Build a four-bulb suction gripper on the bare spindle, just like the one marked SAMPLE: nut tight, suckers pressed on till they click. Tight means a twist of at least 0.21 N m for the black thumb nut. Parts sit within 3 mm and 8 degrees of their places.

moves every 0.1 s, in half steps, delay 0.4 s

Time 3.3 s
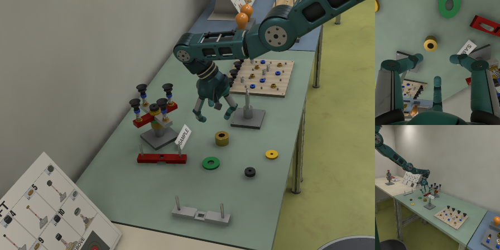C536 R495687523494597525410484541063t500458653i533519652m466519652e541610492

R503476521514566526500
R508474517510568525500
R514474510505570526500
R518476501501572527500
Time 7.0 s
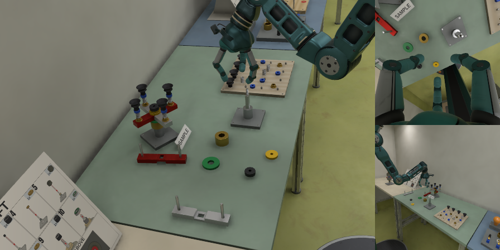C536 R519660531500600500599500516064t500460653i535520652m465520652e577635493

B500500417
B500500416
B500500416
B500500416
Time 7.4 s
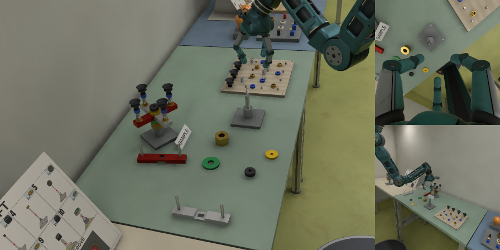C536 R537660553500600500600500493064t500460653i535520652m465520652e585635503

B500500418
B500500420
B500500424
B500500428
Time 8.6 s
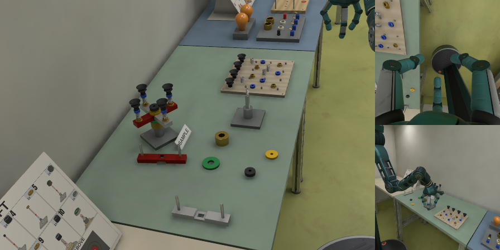C536 R609660588500600500575500433064t500460653i535520652m465520652e617635518

R498500499
B502500503
B504500511
B508500521
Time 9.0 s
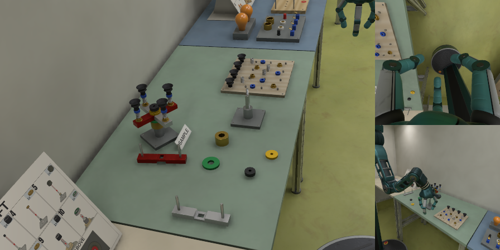C536 R620660588500600500568500427064t500460653i535520652m465520652e622635518

R498500501 B512500530
B516501538
R495502503 B518501545
B521501552
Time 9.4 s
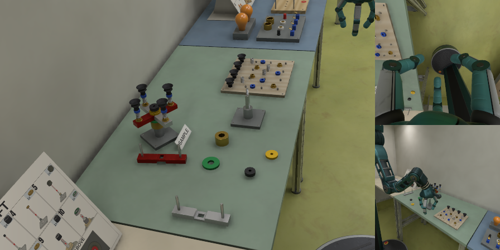C536 R618660589500600500569500428064t500460653i535520652m465520652e622635519

R498500499500498500500 B524501558
B527502565
R498500501 B529502571
B530502574
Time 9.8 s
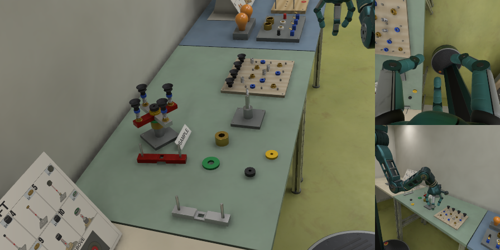C536 R600660594500600500577500437064t500460653i535520652m465520652e614635524

B532502577
B533503581
B534503584
R499500498 B534503583
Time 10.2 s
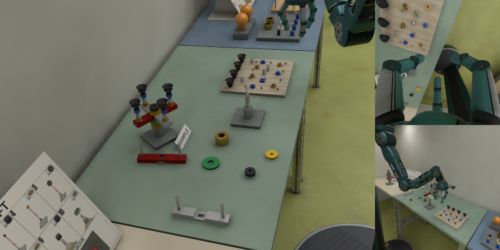C536 R571660598500600500589500454064t500460653i535520652m465520652e598635532

B534503582
B534503582
B533503580
B532503577
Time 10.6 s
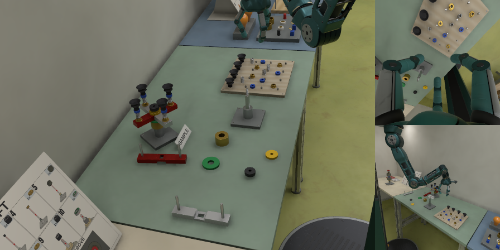C536 R534660594500600500597500477064t500460653i535520652m465520652e577635537

B530502573
B528502568
B526502564
B524502559
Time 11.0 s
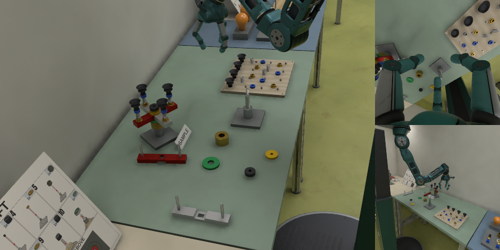C536 R498661581500600500600500501064t500460653i535520652m465520652e554635536

B521502551
R502500501 B518501543
B515501535
B512501529
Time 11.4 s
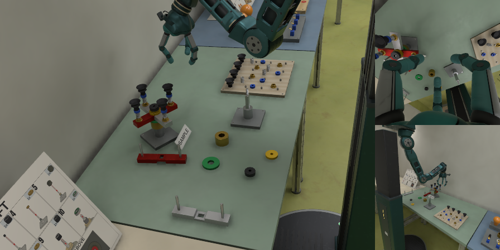C536 R473660564500600500598500522064t500460653i535520652m465520652e536635532

R501498502 B508501521
B504501512
R503498503
hold
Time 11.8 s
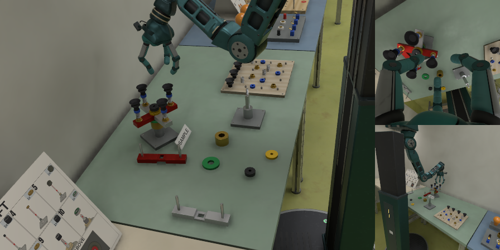C536 R459661552500600500594500533064t500460653i535520652m465520652e525635527

hold
R500500500500502500500
hold
hold
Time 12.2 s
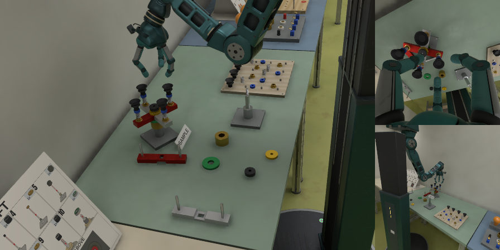C536 R456660550500600500593500536064t500460653i535520652m465520652e521635525

hold
hold
R514500493500494500500 B500500500
R529504483500488500500
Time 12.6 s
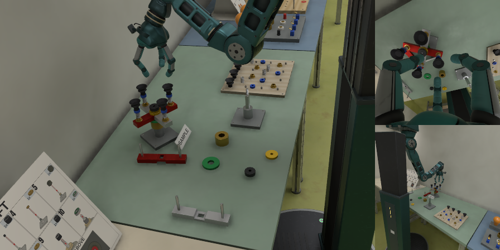C536 R456660549500600500594500535064t500460653i535520652m465520652e522635525

R548514474500482500500
R563524465500476500500
R575534458500470500500
R583542454500466500500
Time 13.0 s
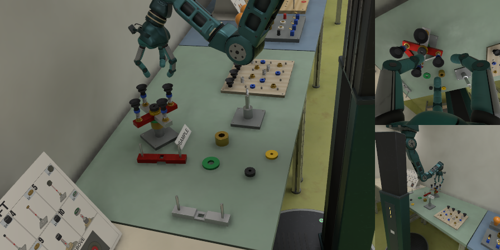C536 R458660548500600500593500538064t500460653i535520652m465520652e522635525

R583548454498466499500
R580554455499468498500
R578560456501470498500
R575564458500470500500
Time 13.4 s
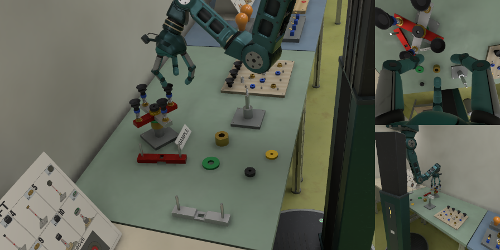C536 R472666540499600501584500555064t500460653i535520652m465520652e533639519

R568572462498472499500
R558578468499476498500
R544580476501484498500
R529574485500490500500
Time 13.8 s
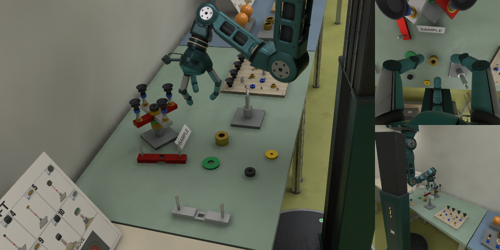C536 R489678530500600501568500573064t500460653i535520652m465520652e549642508

R514558493500494500500
R505540497
R500522500
hold
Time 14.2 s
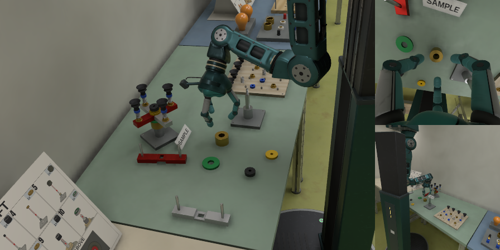C536 R500695524500600500556500583064t500460653i535520652m465520652e561642499

hold
hold
hold
R500516500t500503500i498499500m502499500
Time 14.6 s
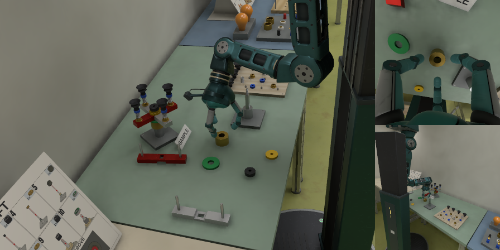C536 R501702523500600500555500584064t500460653i535520652m465520652e563641498

R501532498t500505500i496498500m504498500
R501540498t500505500
R500540500t500505500i496498500m504498500
R500530500t500505500i496498500m504498500
R500518500t500505500i496498500m504498500
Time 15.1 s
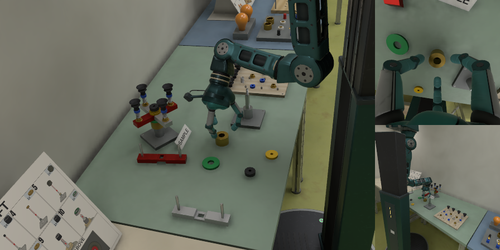C536 R501704523500600500555500584061t500461653i534520652m466520652e563641498

R500508500t500505500i496498500m504498500
Rt500505500i496498500m504498500
Rt500505500i496498500m504498500
Rt500500499i496498500m504498500
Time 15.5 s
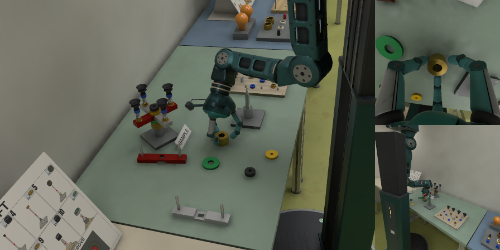C536 R501711523500600500555500584050t500468653i529517652m471517652e562641498

Ri496498500m504498500
Rt500509497i491495497m509495497
Rt500518494i481489491m519489491
Rt500524490i474485484m526485484
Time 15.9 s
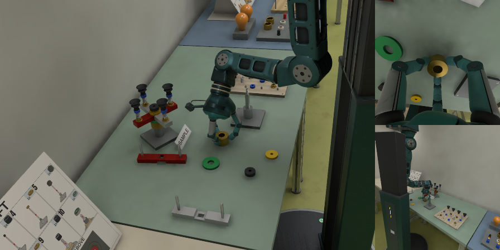C536 R501712523500600500555500584040t500472652i525514653m475514653e562642499

R501498498i474485485m526485485
R500484500
R499464502500502500500
R504442509500508500500
R509424519500516500500
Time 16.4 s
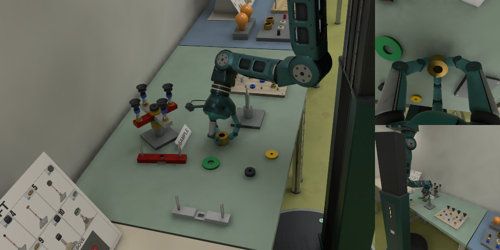C536 R501712523500600500555500584036t500474652i523513652m477513652e562642498

R516414535500530500500
R526414550500542500500
R537422562500552500500
R544430568500558500500
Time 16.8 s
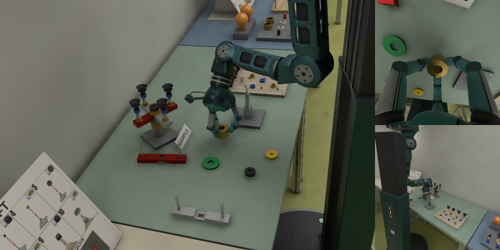C536 R502703524500600500558500581036t500474652i523513652m477513652e563641498

R554440568501562498500
R561448566501564498500
R559458557501560498500
R554468545501552498500
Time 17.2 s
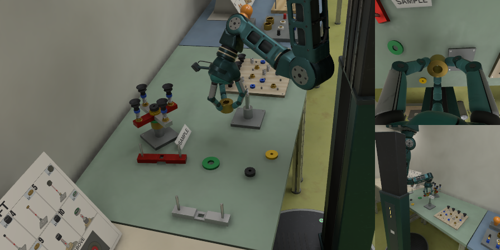C536 R508686535499600500581501558036t500474652i523513652m477513652e562641494

R539486531501536498500
R522500518501522498500
R510504509501510498500i474486486m526487486
Ri474487486m526487486
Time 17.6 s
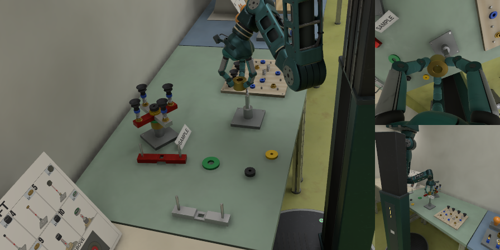C536 R520676548499600499598501518036t500474652i523513652m477513652e557641492

R500500500i474487486m526487486
Ri474487486m526487486
R501500498i474487486m526487486
R501508498i474487486m526487486
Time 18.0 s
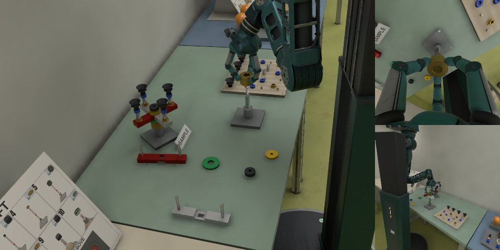C536 R525675551500600499600500503036t500474652i523513652m477513652e555641492

R500520500i474487486m526487486
R498528499i474487486m526487486
R498532499i474487486m526487486
R500532500i474487486m526487486
R502530501i474487486m526487486
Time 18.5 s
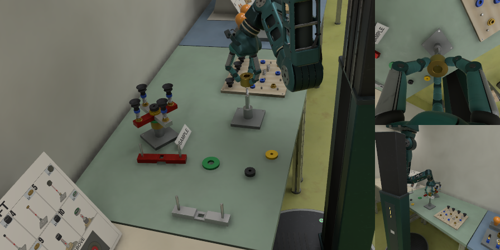C536 R525677551500600499600500503036t500474652i523513652m477513652e555641491

R501522498i474487486m526487486
R500514500i474487486m526488486
R500510500i474487486m526488486
R500510500i474487486m526488486
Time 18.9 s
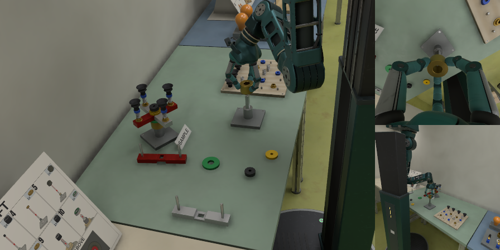C536 R525684551500600499600500504036t500474652i523513652m477513652e555641489

Ri474488486m526488486
Ri474488486m526488486
Ri474488486m526488486
Ri474488486m526488486
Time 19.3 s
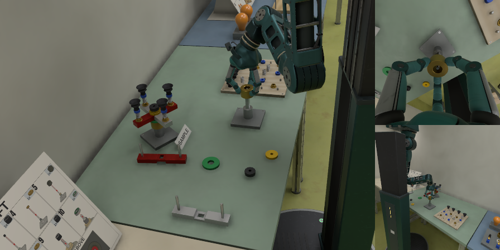C536 R525688551500600499600500503036t500474652i523513652m477513652e555640488

R500500500i474488486m526488486
R500508500i474488486m526488486
R500518500i474488486m526488486
R500528500i474488486m526488486
R500534500i474488486m526488486
R501536498t500523489i474488486m526488486
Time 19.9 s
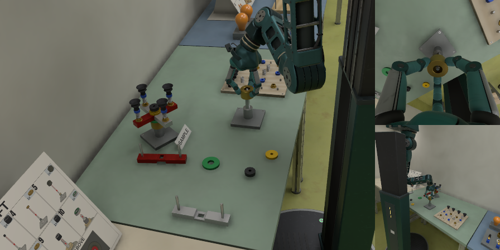C536 R525688551500600500600500504036t500474652i523513652m477513652e556640488

R501534498i474488486m526489486
R500524500i473488486m526489486
R500512500i473488486m526489486
Ri473488486m527489486
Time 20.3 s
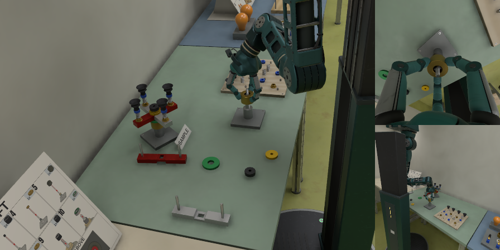C536 R525694551500600499600500503036t500474652i523513652m477513652e556640488

Ri473489486m527489486
Ri473489486m527489486
Ri473489486m527489486
R500502500500502500500t500517493i479491491m521492491
